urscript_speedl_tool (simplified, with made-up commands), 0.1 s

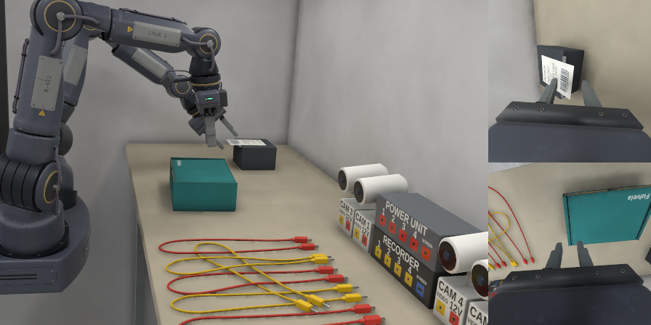R -59 290 1315, 14 99 4, -16 -1 99, 28. L -27 381 1750, 68 71 16, -69 70 -17, 47. Base. Camera 466, 2 25 97, 100 -7 0

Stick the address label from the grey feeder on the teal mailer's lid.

right: speedl(in_tool([0.000, 0.000, 0.000, 0.00, 0.00, 0.00]), a=5)
right: rq_move(189)
left: speedl(in_tool([0.000, -0.041, 0.030, 0.03, -0.01, 0.01]), a=5)
left: rq_move(149)
set_base([0.000, 0.000, 0.00])
